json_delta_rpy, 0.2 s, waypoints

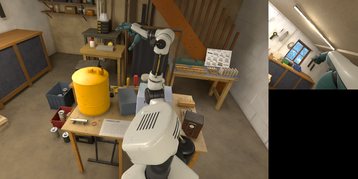R 520 -296 799, 71 33 -62, 54 29 79, 96, tips 15 -12 123, 24 106 124, 6 106 125, -10 40 66, -21 39 59. Base. Camera -118 203 1038, 60 -56 -57, -65 -75 5

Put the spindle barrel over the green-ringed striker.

{"arm": {"position": {"x": 5.2, "y": 6.0, "z": -2.0}, "rotation": {"roll": -0.2, "pitch": 0.2, "yaw": 0.1}, "thumb": {"thumb_x": 0.0, "thumb_y": 0.2, "thumb_z": 0.4}, "index": {"index_x": 0.0, "index_y": 0.0, "index_z": 0.2}, "middle": {"middle_x": 0.2, "middle_y": -0.2, "middle_z": -0.3}, "ring": {"ring_x": -0.1, "ring_y": 0.2, "ring_z": -0.2}, "little": {"little_x": 0.3, "little_y": 0.0, "little_z": 0.0}}, "base": {"forward": 103.7, "left": 4.0, "turn_left": 12.5}}
